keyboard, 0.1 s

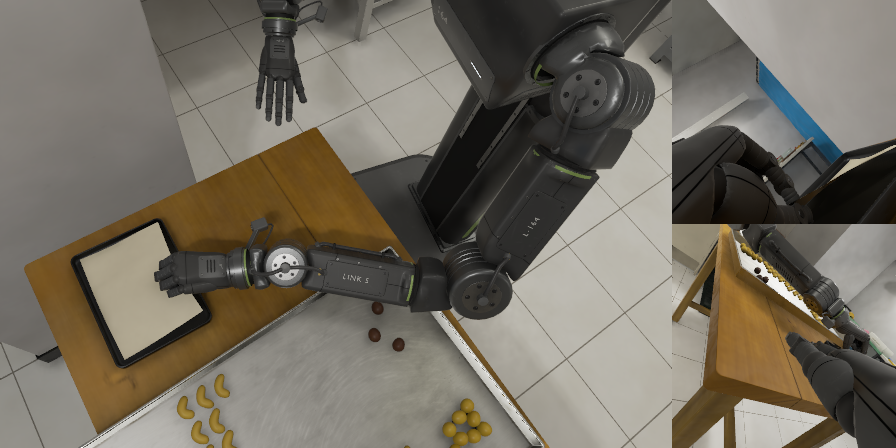R -16 794 620, 0 97 -23, 1 -23 -97, 25, tips 47 87 63, 22 121 81, 4 128 85, -15 122 82, -34 103 72. L -190 785 246, -70 71 -7, 70 70 11, 0, tips 17 -27 106, 17 -37 99, 6 -37 62, -8 -34 55, -18 -33 50. Base. Camera 1610, 10 91 41, 99 -11 0

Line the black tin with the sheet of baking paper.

L> thumb -5 6 0 index -2 -12 6
